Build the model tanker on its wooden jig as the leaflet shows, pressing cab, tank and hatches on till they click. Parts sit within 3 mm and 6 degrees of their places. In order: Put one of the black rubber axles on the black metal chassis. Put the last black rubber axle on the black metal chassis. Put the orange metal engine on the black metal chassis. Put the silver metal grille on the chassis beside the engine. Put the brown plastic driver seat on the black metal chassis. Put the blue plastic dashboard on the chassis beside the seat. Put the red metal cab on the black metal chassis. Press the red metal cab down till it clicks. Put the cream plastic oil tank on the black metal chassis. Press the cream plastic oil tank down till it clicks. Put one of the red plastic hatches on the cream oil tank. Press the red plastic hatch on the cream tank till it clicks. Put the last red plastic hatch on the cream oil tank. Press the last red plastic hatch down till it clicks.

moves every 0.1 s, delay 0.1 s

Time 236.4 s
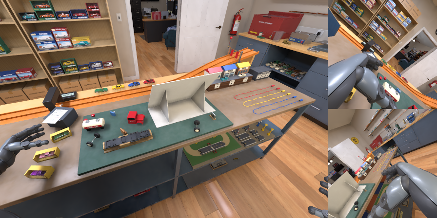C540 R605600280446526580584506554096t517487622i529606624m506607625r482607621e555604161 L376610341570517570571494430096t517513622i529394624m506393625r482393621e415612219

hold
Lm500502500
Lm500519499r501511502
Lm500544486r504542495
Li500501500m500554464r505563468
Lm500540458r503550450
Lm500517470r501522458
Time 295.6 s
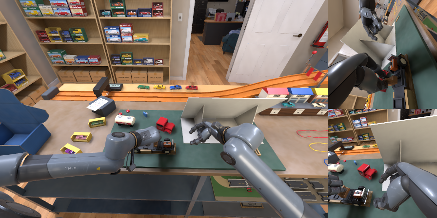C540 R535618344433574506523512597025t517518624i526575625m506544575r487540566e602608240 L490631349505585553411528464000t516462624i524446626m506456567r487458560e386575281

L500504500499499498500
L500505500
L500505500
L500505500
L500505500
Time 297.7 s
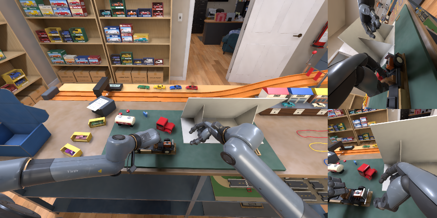C540 R535618344433574506523512597025t517518624i526575625m506544575r487540566e602608240 L490635349507586551412529463005t517469624i525438625m506456570r487459563e387578280

L500499500m500500503r500500503
L500497500i500501500m500500502
L500494501r500500501
L500489502500498500500
L499485505499495500500t500503500i500497500
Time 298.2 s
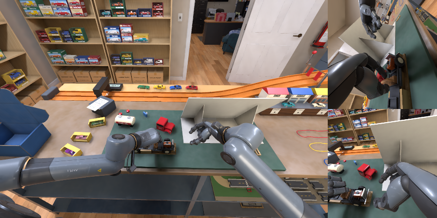C540 R535618344433574506523512597025t517518624i526575625m506544575r487540566e602608240 L490633349507586551412529463006t517470623i525438625m506456575r487460566e387577281

L497482512498489500500t500509500i501491500
L496482519496483500500t500514500i501486500
L495486525494476500500t500513500i501487500e513507520
L493490530493471500500e520515524
L492494533493468499500e524522524
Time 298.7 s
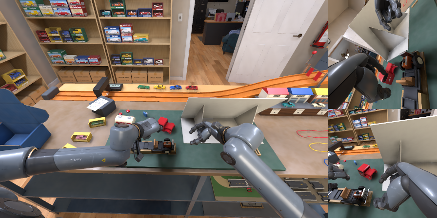C540 R535618344433574507523512597025t517518624i526575625m506544575r487540566e602608240 L488625359492589544428525436027t517484623i526423625m506456575r487460566e392578289

L491496534493468498500e529524524
L491498534494468497500e531522524
L490500534494468497500e533519523
L490502535495468496500e535516522
L490503535496467495500e536513521
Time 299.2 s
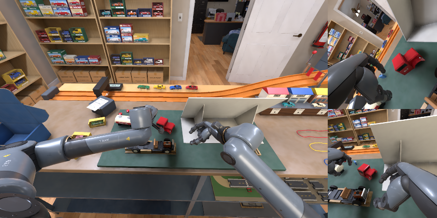C540 R535618344433574507523512597025t517518624i526575625m506544575r487540566e602608240 L482624376477595522478517404030t517486623i526421625m506456575r487460566e409589302

L489505534496467494500
L489506534497468494500
L488507535498468494500
L488508534499468493500
L488511533501468493500
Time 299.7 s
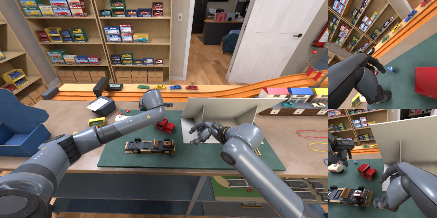C540 R535618344433574507523512597025t517518624i526575625m506544575r487540566e602608240 L476627394481598502538509408030t517486623i526421625m506456575r487460566e429593311

L488513532502470494500
L490514527502474495500
L492513522502479496500
L494510514502486497500
L496507508501493498500
